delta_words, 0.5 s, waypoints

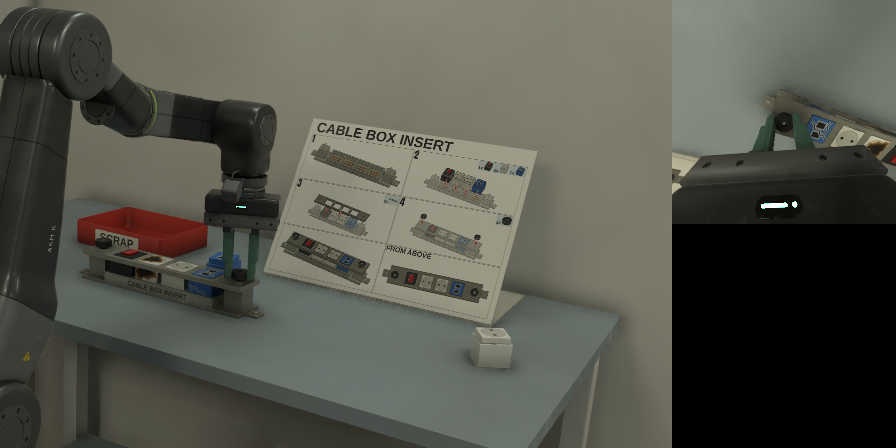R -116 435 1385, 0 100 0, -100 0 4, 24. Base. Camera 1352, 2 24 97, 100 -8 0

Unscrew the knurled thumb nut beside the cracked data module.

R down 1 ccw 48 close 24 B500500500
